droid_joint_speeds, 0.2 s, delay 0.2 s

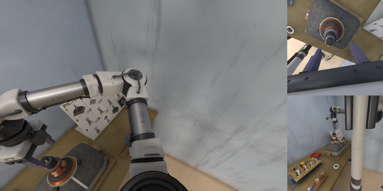R joints -17 104 -75 119 -71 95 23, 318 395 327, 1 1 -100, 90 43 1, 70. Torso joints 668. Base. Head 13 41. Camera 252 19 728, 73 17 -66, 23 -97 0

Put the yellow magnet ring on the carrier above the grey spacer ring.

[0.61, -0.15, 0.01, 0.17, -0.09, 0.05, -0.32, 0.36, 0.001, 0.000, 0.000, 0.00, 0.00, 0.00]
